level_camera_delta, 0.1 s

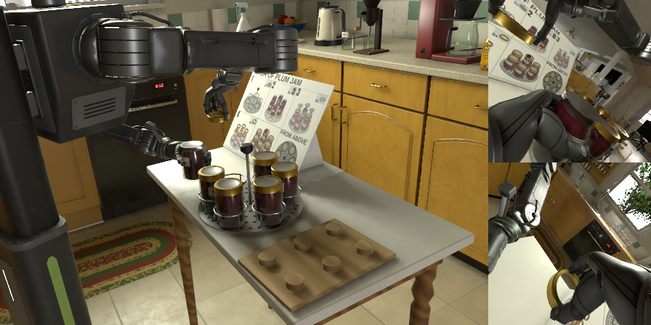R -106 363 1248, 3 100 7, -70 -3 72, 60, tips 13 3 104, 18 76 105, 4 77 105, -11 72 102, -23 72 92. L -163 438 1074, 37 17 -91, -93 2 -37, 54, tips 14 -4 104, 18 -70 105, 3 -70 105, -11 -73 102, -24 -76 91. Base. Camera 532, -3 39 92, 100 7 0

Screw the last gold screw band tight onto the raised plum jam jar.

R521441448506436504485t500521499i499488500m500493500r500497500 L542468522501510500485t499456491i500526495m500514497r500508499l502501500 B500500500
